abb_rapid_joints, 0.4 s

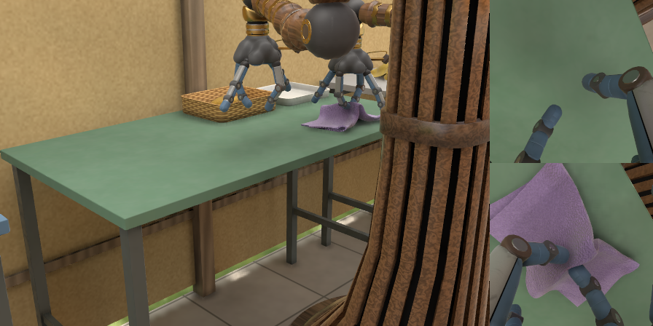R joints -12 -23 9 115 3 -92 -92, 365 -252 55, 1 0 -100, -9 100 0, 6, tips 0 -17 173, 124 0 173, 0 9 169, -127 0 172. L joints -26 -15 2 118 0 -103 35, 392 107 121, 0 0 -100, -98 -19 0, 45, tips 0 32 179, 146 0 157, 0 -32 179, -146 0 158. Torso joints 612. Base. Camera -675 1120 459, 70 -63 -33, -67 -74 -2
T_ROB_R: MoveAbsJ [-12.1,-22.8,9.2,114.6,3.5,-91.7,-91.5], vmax, fine, tool0;
T_ROB_R: g_MoveTo 6.4;
T_ROB_R: Set_thumb [0.0,-17.2,173.0];
T_ROB_R: Set_index [123.7,-0.1,173.5];
T_ROB_R: Set_middle [-0.3,8.9,169.0];
T_ROB_R: Set_ring [-127.4,-0.3,172.1];
T_ROB_L: MoveAbsJ [-26.0,-14.5,2.1,117.9,0.4,-103.4,35.2], vmax, fine, tool0;
T_ROB_L: g_MoveTo 44.8;
T_ROB_L: Set_thumb [0.0,32.4,179.2];
T_ROB_L: Set_index [145.9,0.0,157.3];
T_ROB_L: Set_middle [0.1,-32.1,178.7];
T_ROB_L: Set_ring [-146.1,0.0,157.5];
Set_torso [612.1];
Set_base [0.0,0.0,0.0];

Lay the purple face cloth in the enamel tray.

T_ROB_R: MoveAbsJ [-12.1,-22.6,9.3,115.3,3.6,-92.8,-91.6], vmax, fine, tool0;
T_ROB_R: g_MoveTo 0.3;
T_ROB_R: Set_thumb [0.0,-1.7,167.1];
T_ROB_R: Set_index [115.9,-0.1,176.7];
T_ROB_R: Set_middle [-0.3,-6.6,161.8];
T_ROB_R: Set_ring [-124.9,-0.3,173.6];
T_ROB_L: Set_thumb [0.0,32.2,179.2];
T_ROB_L: Set_index [145.5,0.0,157.6];
T_ROB_L: Set_middle [-0.2,-31.9,179.4];
T_ROB_L: Set_ring [-146.1,0.0,157.6];
